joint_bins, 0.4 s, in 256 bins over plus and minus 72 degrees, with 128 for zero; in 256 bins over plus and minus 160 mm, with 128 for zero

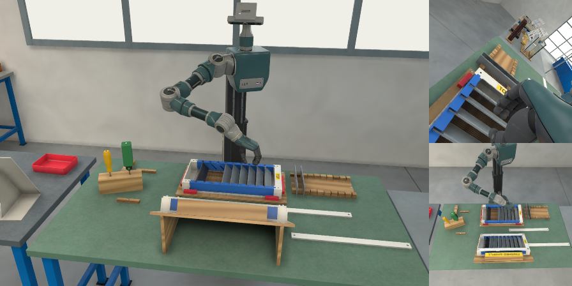R joints 59 57 -74 100 -84 45 141, 523 -126 118, 6 8 -99, 36 93 10, 22, tips 13 22 124, 21 60 125, 4 60 126, -13 68 122, -28 70 109. Torso joints 802. Base. Camera 1923 -677 926, -87 23 -43, 26 97 0

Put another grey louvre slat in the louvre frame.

144 97 117 114 108 145 159 59 128 128 128 128 128 128 128 128 128 128 128 128 128 128 128 126 128 128 128
